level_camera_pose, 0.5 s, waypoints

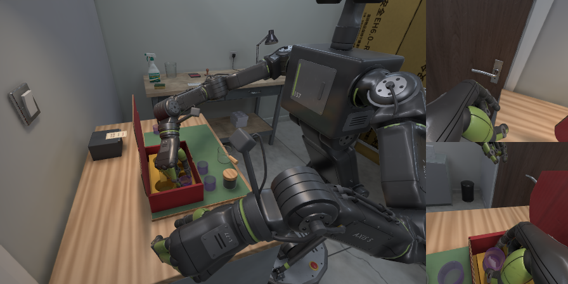R -78 435 455, 40 91 -13, -30 0 -95, 20, tips 15 23 124, 15 72 125, 6 45 63, -11 42 56, -22 42 51. L -67 318 207, -54 67 51, 69 0 73, 14, tips 15 -26 124, 15 -67 125, 6 -44 75, -10 -40 66, -21 -39 59. Base. Camera 502, 1 54 84, 100 -2 0
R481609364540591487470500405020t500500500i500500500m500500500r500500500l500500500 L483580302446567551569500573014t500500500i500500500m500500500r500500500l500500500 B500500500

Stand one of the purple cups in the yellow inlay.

R481612364540591487470500405005t502515497i501486497r501499501l501499500 L483580302446567551569500572015i501501500
